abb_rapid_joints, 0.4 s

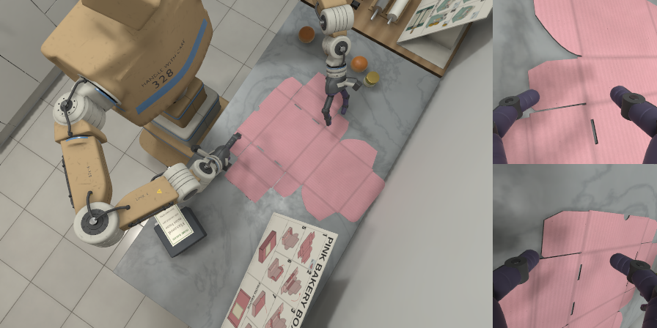R joints 103 43 -106 117 -42 13 79, 362 -98 63, 0 61 -79, 0 79 61, 70, tips 0 -43 145, 0 43 145. L joints 90 40 -95 83 -39 0 -147, 591 186 51, 51 -48 -72, -27 -88 40, 70, tips 0 43 145, 0 -43 145. Torso joints 453. Base. Camera 533 -279 1068, -10 16 -98, 84 55 0
T_ROB_R: MoveAbsJ [103.3,43.2,-106.2,117.0,-41.6,13.0,78.6], vmax, fine, tool0;
T_ROB_R: g_MoveTo 69.8;
T_ROB_R: Set_thumb [0.0,-43.5,145.0];
T_ROB_R: Set_index [0.0,42.9,145.3];
T_ROB_L: MoveAbsJ [89.7,40.1,-94.5,82.7,-39.4,-0.2,-146.8], vmax, fine, tool0;
T_ROB_L: g_MoveTo 69.7;
T_ROB_L: Set_thumb [0.0,43.2,144.7];
T_ROB_L: Set_index [0.0,-43.1,145.2];
Set_torso [452.8];
Set_base [0.0,0.0,0.0];

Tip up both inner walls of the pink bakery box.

T_ROB_R: MoveAbsJ [102.3,41.9,-106.4,116.1,-41.2,12.0,78.2], vmax, fine, tool0;
T_ROB_R: g_MoveTo 70.0;
T_ROB_R: Set_thumb [0.0,-43.0,145.0];
T_ROB_R: Set_index [0.0,43.2,144.9];
T_ROB_L: MoveAbsJ [88.9,40.7,-94.8,82.0,-38.7,0.7,-147.8], vmax, fine, tool0;
T_ROB_L: g_MoveTo 70.1;
T_ROB_L: Set_thumb [0.0,43.4,144.7];
T_ROB_L: Set_index [0.0,-43.4,145.5];
